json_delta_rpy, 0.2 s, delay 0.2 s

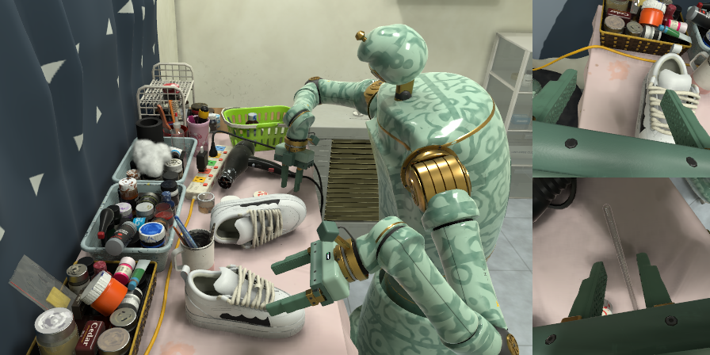R 405 -195 26, 8 12 -99, -84 55 0, 33. L 470 452 204, 86 -9 -50, -10 -99 0, 91. Camera 509 1079 770, -2 -87 -49, -100 1 2

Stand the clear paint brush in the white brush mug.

{"right": {"position": {"x": -0.2, "y": 0.0, "z": -3.8}}}
